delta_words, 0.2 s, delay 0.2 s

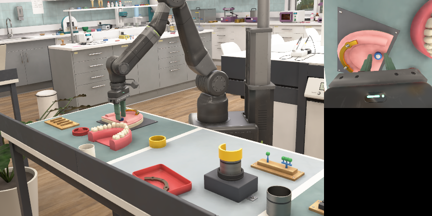R -206 467 1577, 0 100 1, -41 1 -91, 35. Base. Camera 515, -1 27 96, 100 5 0

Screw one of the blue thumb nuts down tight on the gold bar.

R down 7 tipaway 0 B500500500
